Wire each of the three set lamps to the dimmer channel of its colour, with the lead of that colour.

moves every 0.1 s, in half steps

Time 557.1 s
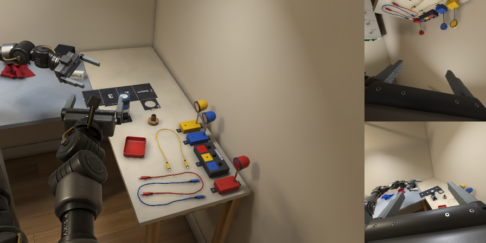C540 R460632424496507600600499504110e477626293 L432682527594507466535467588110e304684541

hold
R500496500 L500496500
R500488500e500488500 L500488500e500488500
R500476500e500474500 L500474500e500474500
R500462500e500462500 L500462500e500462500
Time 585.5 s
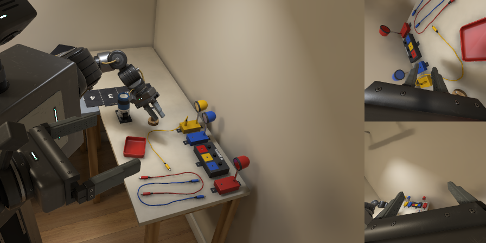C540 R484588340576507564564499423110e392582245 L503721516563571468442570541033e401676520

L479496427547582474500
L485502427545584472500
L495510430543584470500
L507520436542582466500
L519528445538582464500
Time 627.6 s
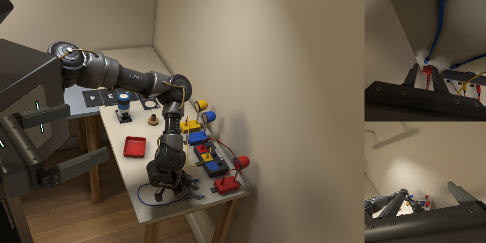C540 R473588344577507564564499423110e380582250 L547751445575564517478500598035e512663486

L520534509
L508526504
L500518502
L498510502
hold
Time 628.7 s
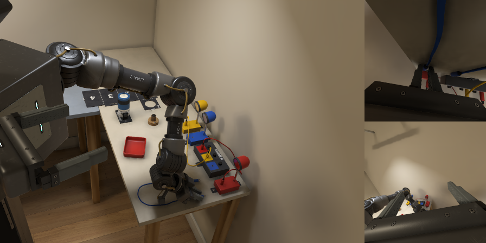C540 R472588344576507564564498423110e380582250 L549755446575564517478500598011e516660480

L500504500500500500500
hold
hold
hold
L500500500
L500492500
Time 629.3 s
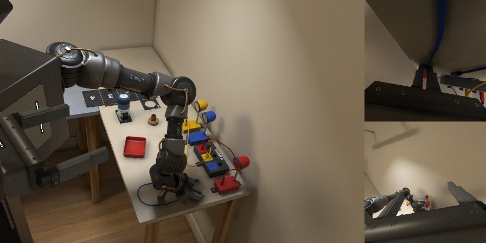C540 R473588344577507564564499423110e380582250 L549755446575564517478500598011e516660480

L496472504498500500500
L492452510498498500500
L485446515494494500500
L481450521492492498500
L479454523492492498500e461532554
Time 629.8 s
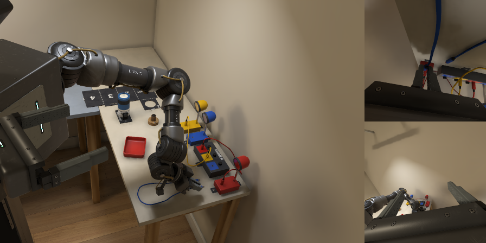C540 R473588344576507564564499423110e380582250 L546744450574565517474504597011e511661492

L481458521492492498500e448554552
L483466521490490498500e429568555
L481472523490488498500e417578558
L479474525490488498500e411572556
L479476527490488496500e414556550
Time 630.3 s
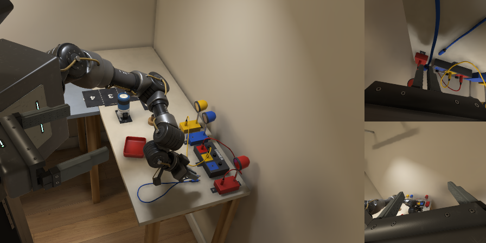C540 R473588344576507564564499423110e380582250 L541736455573566518466513593011e493676505

L479474527488488495500
L470468539480480495500e407524564
L457456554470468493500e388508581
L449450574458458490500e384484589
L448450584449448488500e398452589
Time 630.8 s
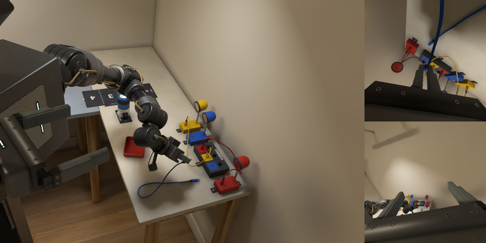C540 R473588344576507564564499423110e380582250 L531727469572566520445537575011e467681523

L454458590445444487500e418424584
L464470588443442487500e443406573
L472478585443442487500e451408562
L476488581445444487500e424448541
L478494583444444489500e408472532
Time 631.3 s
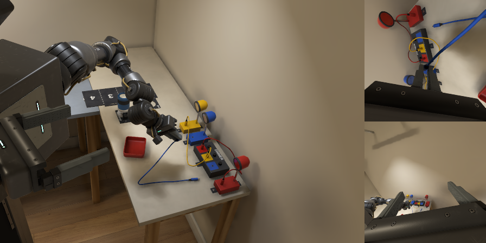C540 R473588344576507564564499423110e380582250 L523721490569569521428567515011e450662540

L480496589440442489500e403476524
L486494595434438489500e391496511
L494500598430436491500e388534491
L502500598428436493500e401562473
L516504589426442497500e443560469
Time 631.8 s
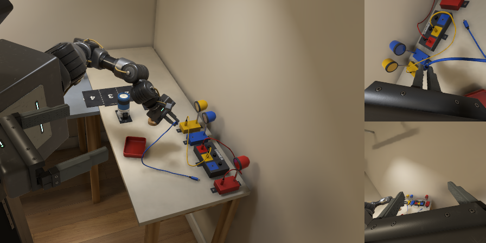C540 R473588344576507564564499423110e380582250 L521721514565575514446558439011e423665540

L535508576424448501500e489534483
L556514555426458505500
L572520535428468505500
L571528515442480505500
L560532501456488504500
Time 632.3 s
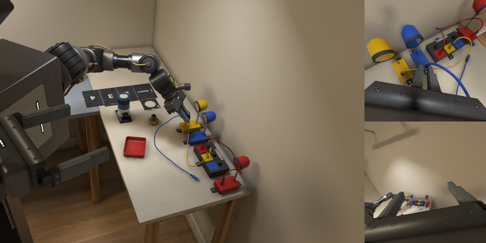C540 R473588344577507564564499423110e380582250 L536726524561578486468508406011e430671538

L540526496476494501500
L520516495488498499500
L506506496
hold
hold
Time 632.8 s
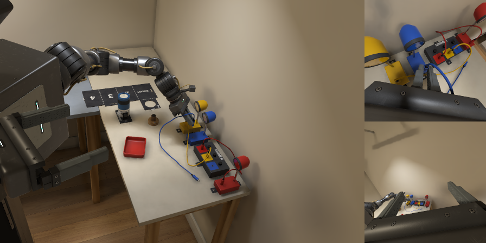C540 R473588344577507564564499423110e380582250 L540729524561577481470500405011e436673537

hold
hold
L500500500
hold
L502504500
L504512500
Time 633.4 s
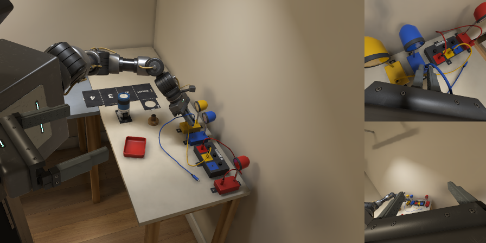C540 R473588344577507564564499423110e380582250 L540729524561577481470500405011e436673537

L508530502
L512550505
L512558507
L508552504
L504542502
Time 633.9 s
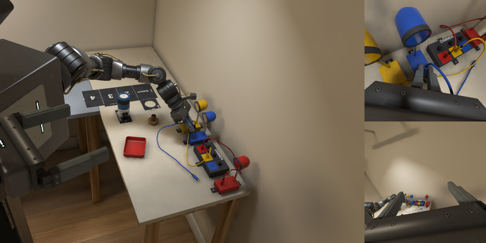C540 R473588344577507564564499423110e380582250 L542740525561577480470500405011e439677534

L502532500
L500524500
L500520500
L500514500
L500512500
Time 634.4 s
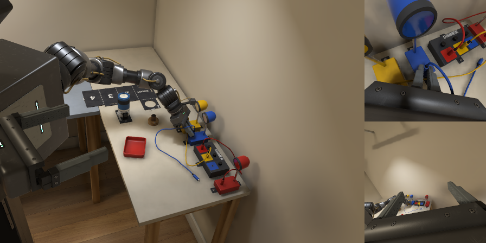C540 R472588344577507564564499423110e380582250 L543746525562576480470500405011e440680532

hold
L500510502
hold
hold
L500516502
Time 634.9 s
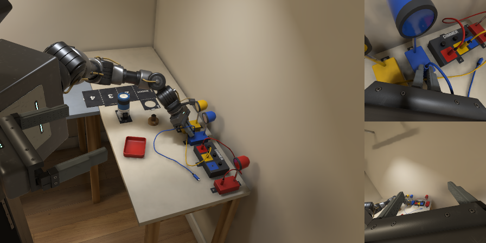C540 R472588344577507564564499423110e380582250 L542746525562576480470500405011e440680532

L500522500
L500526500
L500530502
L500526502
L500524502
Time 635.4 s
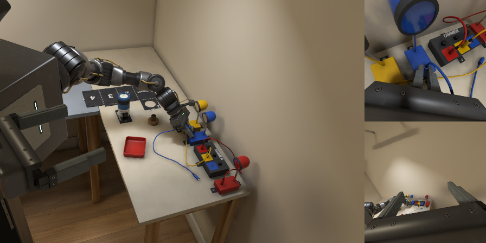C540 R472588343577507564564499423110e380582250 L542748525563575480470500405011e440681531

hold
hold
L500518500
L500510500
L500504500
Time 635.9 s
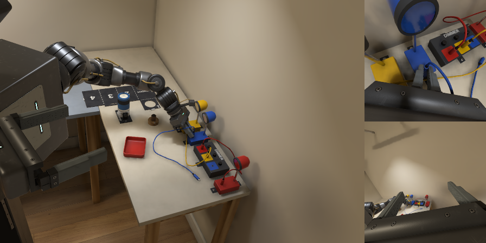C540 R472588344577507564564499423110e380582250 L542748525562576480470500405011e439681531

L500498500
hold
hold
hold
hold
L500498500500500500516
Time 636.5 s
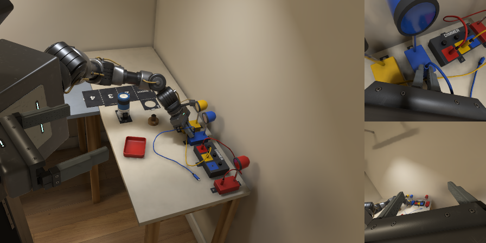C540 R473588344577507564564499423110e380582250 L543748525561577481470500405011e440681532

hold
hold
hold
hold
L498498502
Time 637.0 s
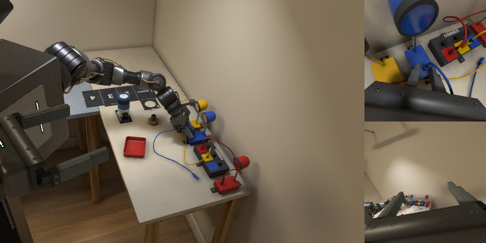C540 R473588344577507564564499423110e380582250 L543747525561577481470500405027e440681532

L492492502500502500500
L480478503504506500500
L468466503510514498500
L458454496520532493500
L453446488531550487503
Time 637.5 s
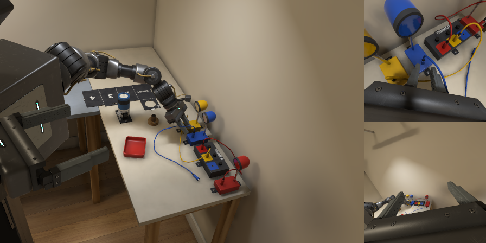C540 R473588344576507564564499423110e380582250 L535740525560577479455511411027e434676535

L451444478541568482500
L453448468547578480503
L458452460549582476500e465472512
L460456454547580476500e466502498
L464460448547580474500e470522489
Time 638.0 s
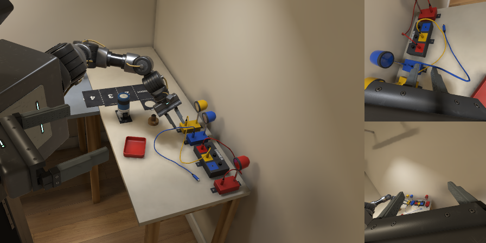C540 R473588344576507564564499423110e380582250 L524727515558576470419549469031e424667540

L471464441547582472500e482510493
L479470435548582468503e492514492
L485478431546582468500e502512494
L495486426546582466500
L503492426544580466500
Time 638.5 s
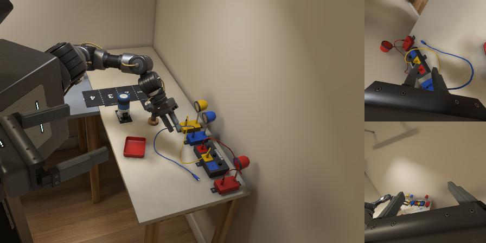C540 R473588344577507564564499423110e380582250 L520721498554575461443566549034e423669538

L511500426544580464500
L519508431542580462500
L531516437542578460500
L540524448540578458500
L548530462540578456500
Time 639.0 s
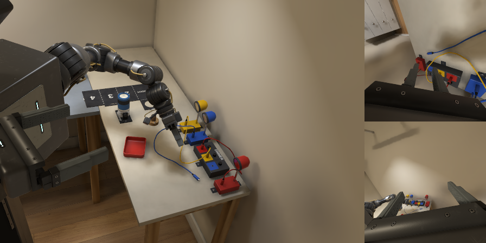C540 R473588344577507564564499423110e380582250 L528725482549573453514547587034e435668539

L551538474538578454500
L551546480538576454500
L549552484536572456500
L539552488528556463500
L527548489519540473500
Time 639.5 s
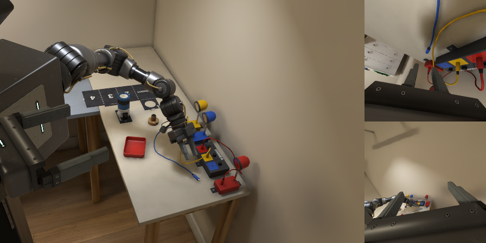C540 R473588344577507564564499423110e380582250 L539737477545571446573506569034e451668537

L512534491511522484500
L504518494504510494500
L500508498
hold
hold
L504496498
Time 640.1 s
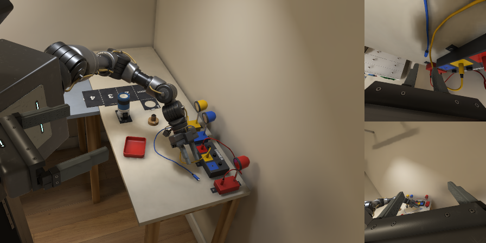C540 R473588344577507564564499423110e380582250 L540740476545571445577500563034e454671535

L508492492500498500500
L515488481500496498500
L521490471500496500500
L524502467
L521518471
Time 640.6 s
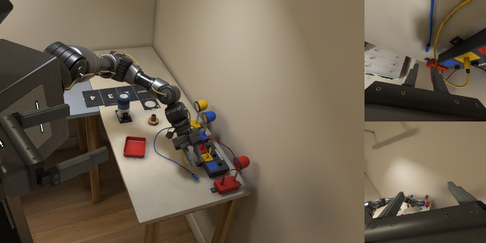C540 R473588344577507564564499423110e380582250 L545739471546571446576500565034e458673532

L511538482
L504548494
L498556502
L496554504e491534480
L496546504
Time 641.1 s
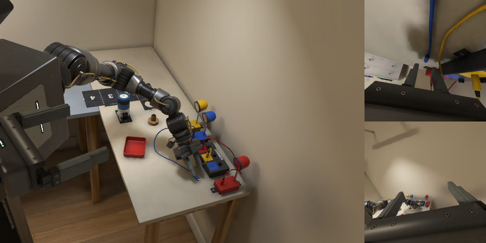C540 R473588344577507564564499423110e380582250 L546751469546571446576500565034e459681527

L500532500
L502520498
L500512498
hold
hold
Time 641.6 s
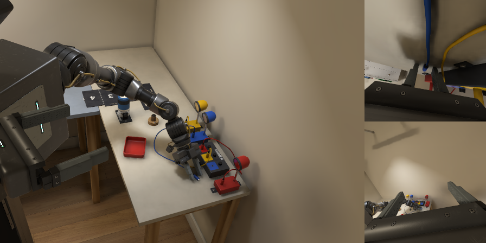C540 R473588344577507564564499423110e380582250 L546756469546570446576500565034e459684525

hold
L500504500500498500466
hold
hold
hold
L502504500
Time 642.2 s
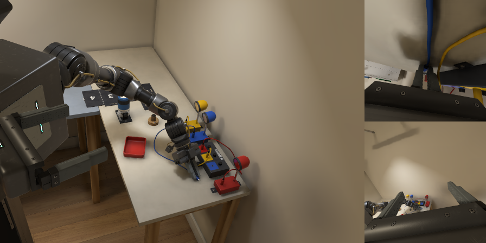C540 R472588344576507564564499423110e380582250 L546756469547570446576500566011e458684525

hold
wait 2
L500500500
L500494500
L502478500500494504500
L502462500496486508500
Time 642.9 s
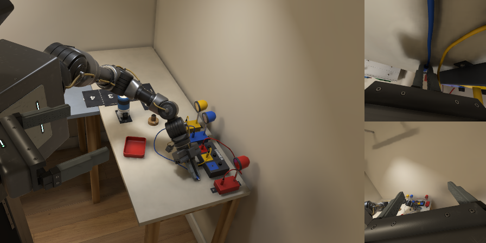C540 R473588344577507564564499423110e380582250 L546754469547571447575501567011e458683525

L502454502487468517500
L500454504481452527500
L502460504474434535500
L504468504470426537500e482520491
L504472502466420536500e483528483
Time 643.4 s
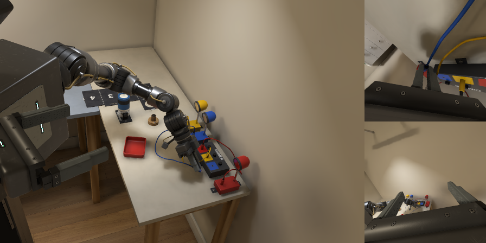C540 R473588344577507564564499423110e380582250 L546744470552574456535528589011e455683527

L504472504464418534500e487528483
L504472504462416532500
L504472504461416530500
L504470504461416526500
L504472506461414522500
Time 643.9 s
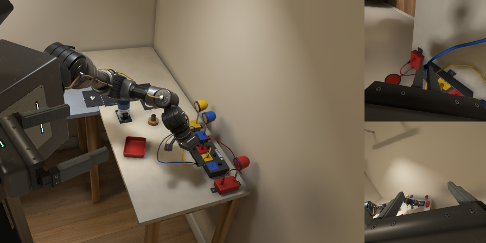C540 R473588344576507564564499423110e380582250 L547736471558577471460557572011e453689522

L504472504459414520500e505526472
L504470504457414516500
L502472504457416514500
L504472506457416512500
L504470506456416508500
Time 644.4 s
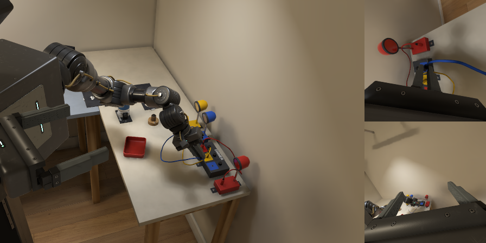C540 R473588344577507564564499423110e380582250 L548729473562577488422563502011e456694516

L506470506456414504500e540476506
L506472504454416500500e549444530
L508474506456418498500e562428537
L510478506454420496500e567432525
L516480509452418492500e568436511
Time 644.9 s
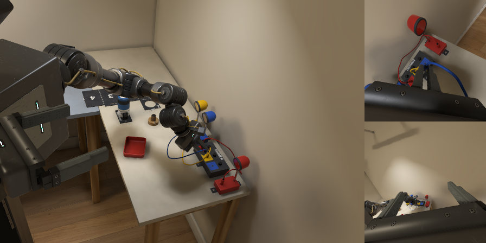C540 R473588344577507564564499423110e380582250 L550722474565576505449549429011e469683521

L520490511450416490500e564448501
L524498511451418486500e556458491
L523508513453420484500e549470486
L523516515457424482500e537486482
L523522513463438482500e515502483
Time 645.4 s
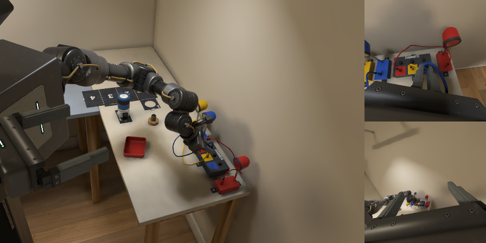C540 R473588344577507564564499423110e380582250 L555722478565572522516515402011e482674519

L522524509473454487500e497524486
L514520509484474491500e486522493
L508512504
L504506502498498498500
hold
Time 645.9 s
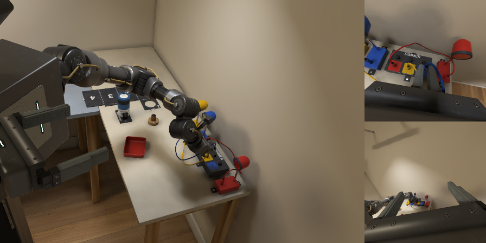C540 R473588344576507564564499423110e380582250 L559727479565571527538500407011e481677518

L500500500
hold
hold
L502508500
L504520500
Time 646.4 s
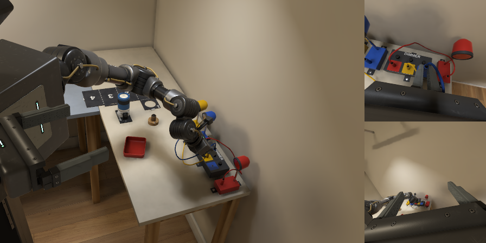C540 R473588344577507564564499423110e380582250 L559728479565571527538500407011e480676518

L508540502
L512554505
L512556507
L508546504
L502536502
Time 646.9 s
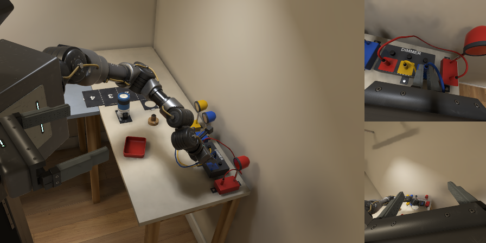C540 R473588344577507564564499423110e380582250 L562740480565571527538500407011e480675520

L500526500
L500522500
L500518500
L500512500
L500512500
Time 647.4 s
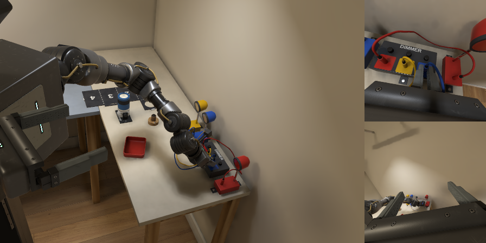C540 R472588344577507564564498423110e380582250 L562744480566570527538500407011e480675519

hold
hold
hold
L500516500
L500520500
L500526500
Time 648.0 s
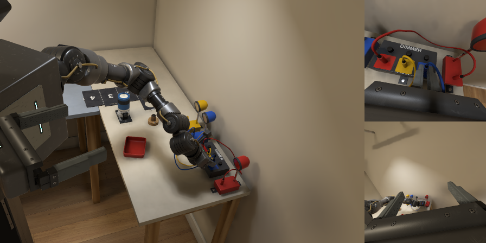C540 R472588344577507564564498423110e380582250 L562744480566570527538500408011e480675519

L500530500
hold
hold
L500516500
L500510500
L500504500
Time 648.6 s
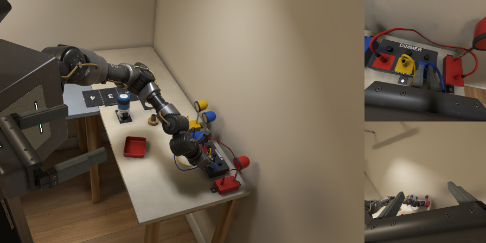C540 R472588344577507564564499423110e380582250 L562745480566570527538500408011e480676519

L500498500e504496500
hold
hold
hold
hold
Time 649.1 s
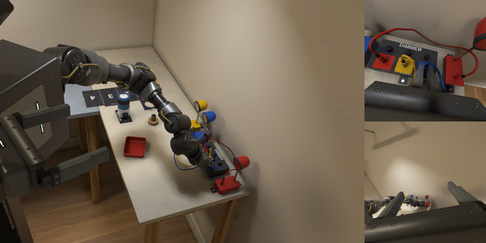C540 R473588344576507564564499423110e380582250 L562745480565571526538500407011e480675519

L498496500500500500516
hold
hold
L498500500
hold
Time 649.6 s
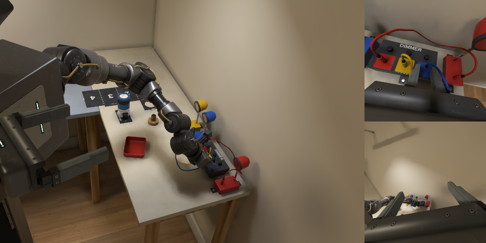C540 R473588344577507564564499423110e380582250 L561745480565571526538500407027e480675519

L498500498
L494494496
L484480489502500500500
L477466479504500498500
L482454459506500494500
